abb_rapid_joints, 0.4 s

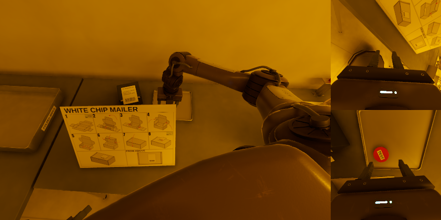R joints 47 43 -60 76 -72 -29 -44, 530 -270 76, 12 2 -99, -47 -88 -7, 73. L joints 43 88 -118 127 14 -7 -83, 260 208 87, 42 -52 -74, 0 -82 57, 35. Torso joints 850. Base. Camera 118 -33 748, 48 -26 -83, -47 -88 0
T_ROB_R: MoveAbsJ [47.5,43.4,-59.6,75.7,-72.5,-29.0,-44.0], vmax, fine, tool0;
T_ROB_R: g_MoveTo 72.8;
T_ROB_L: MoveAbsJ [42.7,87.9,-118.4,126.9,13.8,-6.8,-82.6], vmax, fine, tool0;
T_ROB_L: g_MoveTo 35.0;
Set_torso [849.6];
Set_base [0.0,0.0,0.0];

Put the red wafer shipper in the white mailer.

T_ROB_R: MoveAbsJ [52.1,37.1,-62.3,70.3,-76.1,-33.9,-43.3], vmax, fine, tool0;
T_ROB_L: MoveAbsJ [42.6,88.0,-118.4,127.0,13.9,-6.7,-82.7], vmax, fine, tool0;
Set_base [-0.1,-0.1,0.0];
